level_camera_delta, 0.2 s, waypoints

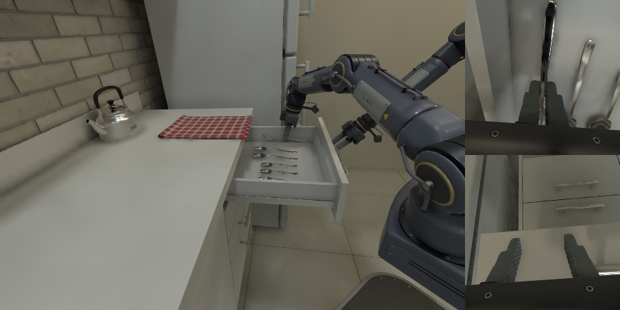R 395 469 858, -69 71 14, -20 0 -98, 51. L 201 430 906, -21 98 4, -20 0 -98, 7. Camera 477, -4 48 87, 100 8 0

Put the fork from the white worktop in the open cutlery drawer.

R500501499500500501500 L500519502500500500494
